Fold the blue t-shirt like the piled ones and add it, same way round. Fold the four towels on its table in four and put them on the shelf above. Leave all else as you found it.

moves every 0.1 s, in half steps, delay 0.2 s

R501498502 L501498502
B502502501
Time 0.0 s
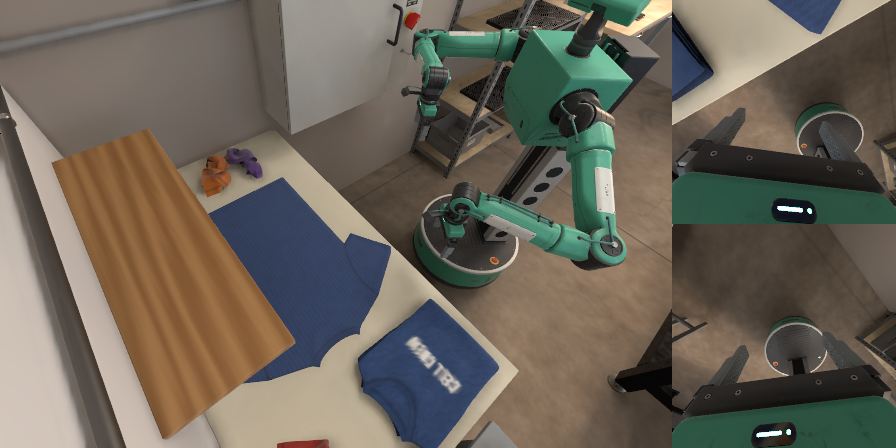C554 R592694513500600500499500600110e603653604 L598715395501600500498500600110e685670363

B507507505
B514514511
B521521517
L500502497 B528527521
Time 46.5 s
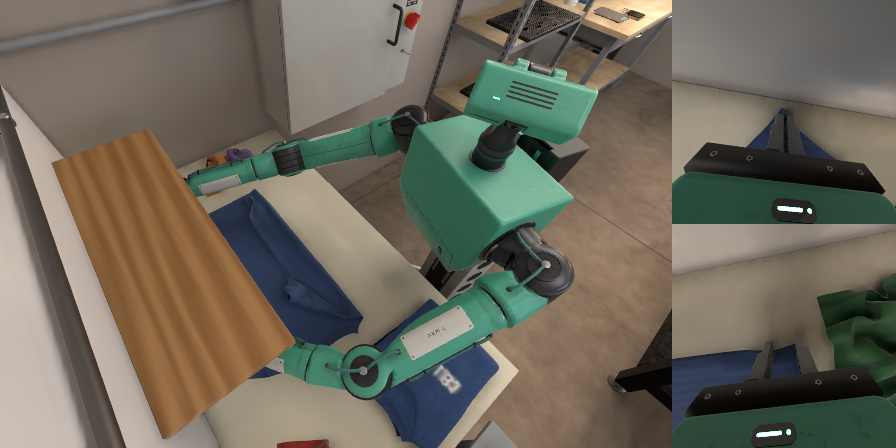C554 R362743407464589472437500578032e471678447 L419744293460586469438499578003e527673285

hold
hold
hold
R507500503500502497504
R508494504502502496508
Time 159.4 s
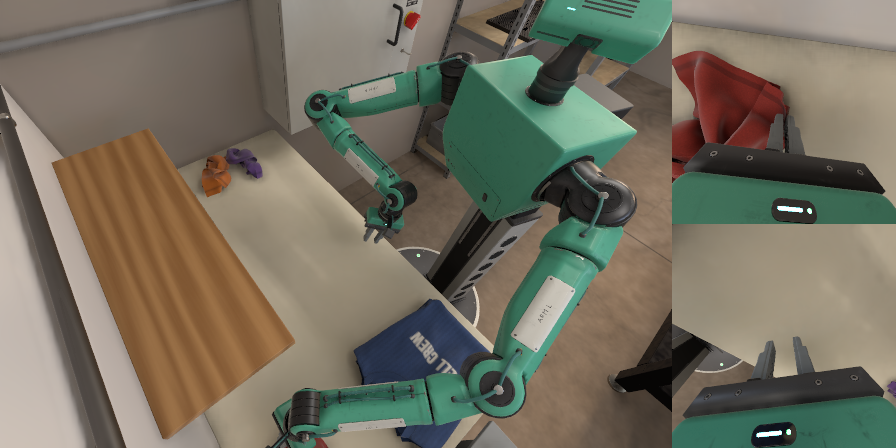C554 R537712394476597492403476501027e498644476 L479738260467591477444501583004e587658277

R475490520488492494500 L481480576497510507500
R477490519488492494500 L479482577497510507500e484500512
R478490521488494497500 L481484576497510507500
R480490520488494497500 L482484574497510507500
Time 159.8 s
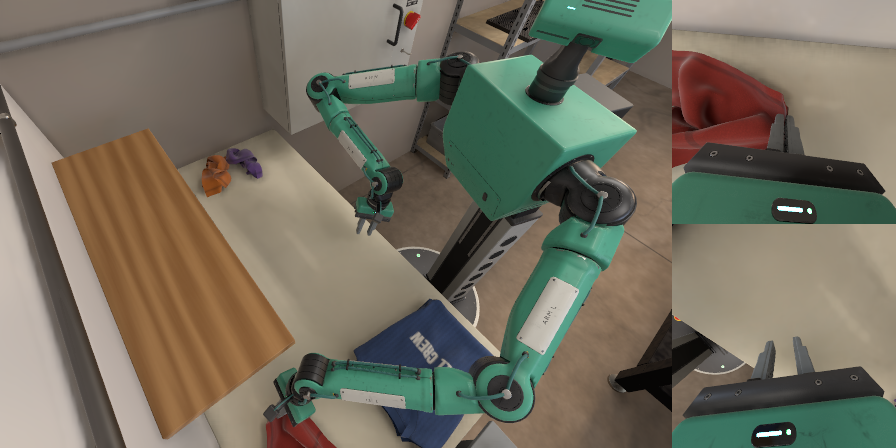C554 R531711399482597482402481498027e500641491 L475734275459588476450500587003e586658278

R478490518489494495500 L485484575495510506500
R478490518488494494500 L487482574495510506500
R478490518488492494500 L489480574497510507500e483502514
R478490518488492494500 L492476575499510508500e484500512
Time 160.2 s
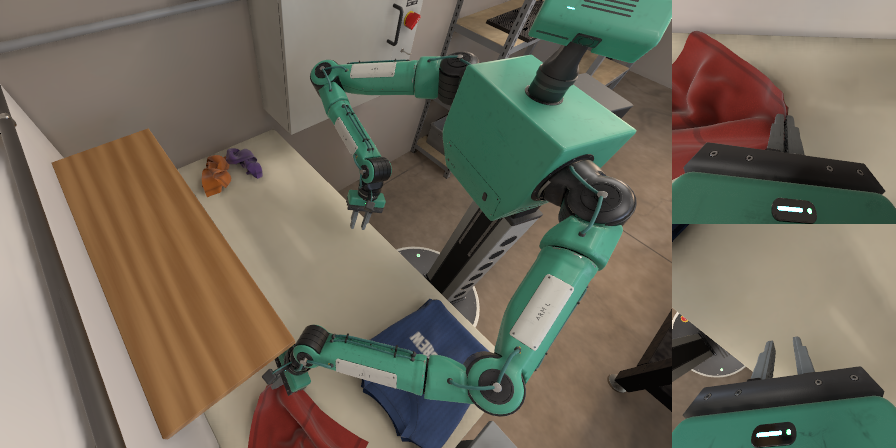C554 R526709403486595473401484495027e503637504 L471731291453585476456501590003e584660280

R478490518488492494500 L495472575497510507500
R478492518489492495500 L499472574497510507500
R480492517489492495500 L501468573497508507500
R480490517489492495500 L503468572497508507500
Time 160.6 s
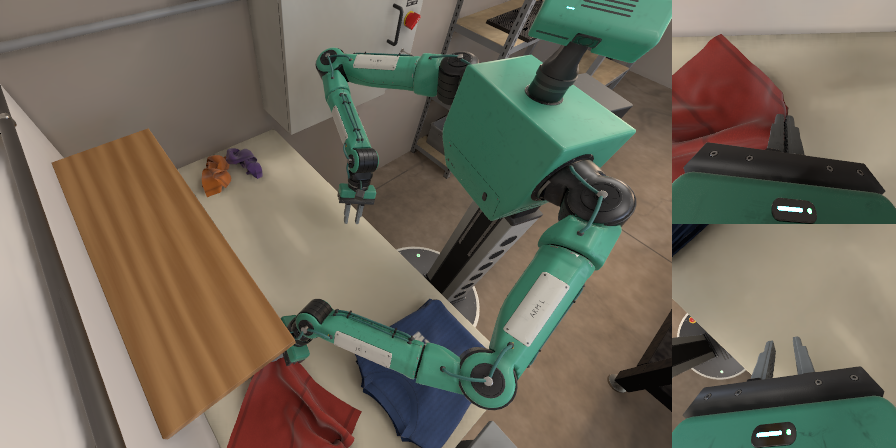C554 R521707407493593464401489490027e507634515 L469726307447582478463500593003e581660282

R480490517489492495500 L503464569497508507500
R481492518491492494500 L506462567499508506500e483494510
R483492517491492494500 L510460565499508506500e484492509
R483492514490492493500 L514458564497508507500e487496509
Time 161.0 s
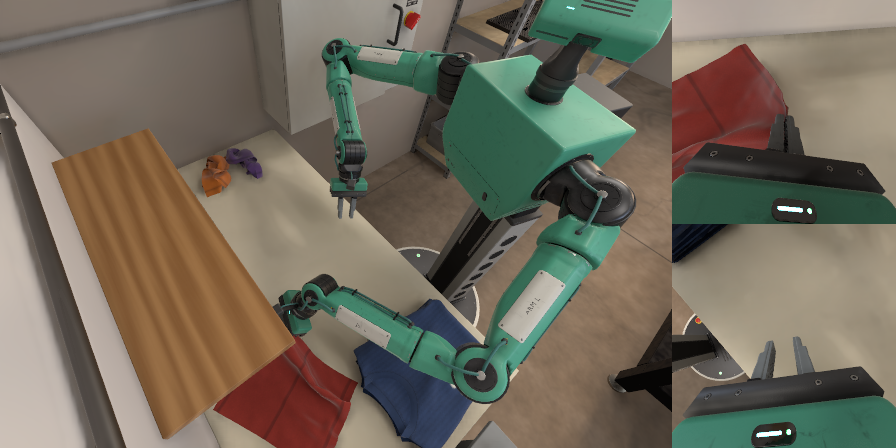C554 R517705410498591458401491486027e511631522 L469720321442579480468500595003e580661284

R485490513488492494500 L518454559497510507500e491494504
R485490513488492494500 L523450552497510507500
R485488511489492495500 L528446546499508506500
R486488508489492495500 L534442540499506506500
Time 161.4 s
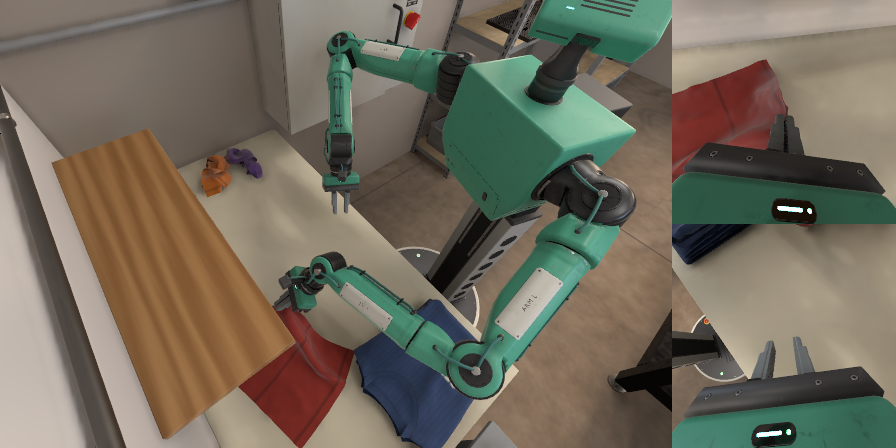C554 R512704414506586450402495480027e516628530 L472710336437576483474500597003e577659285

R485488506489492495500e507492510 L535438534500506503500
R487488507491492494500e505492506 L533436533500504503500
R489488505491494494500 L532434531500504503500
R491490504492494496500 L531434529500504503500e489474495
